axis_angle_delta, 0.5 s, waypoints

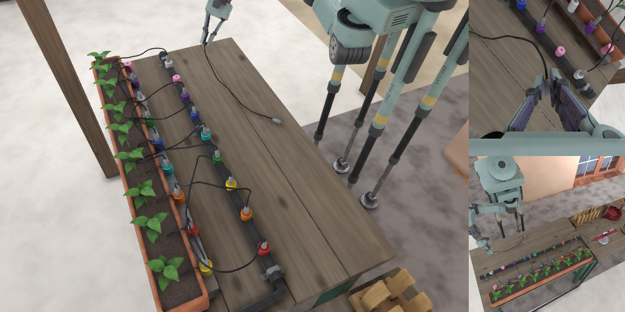R 606 -334 142, 56 29 -78, 71 -65 27, 11. Base. Camera 974 733 841, -26 -57 -78, -91 41 0

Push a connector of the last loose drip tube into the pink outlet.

position: 6.5 3.6 -0.7; rotation: 0.84 -0.54 -0.02 29.8; gripper: 0.0
base: 0.0 0.0 0.0
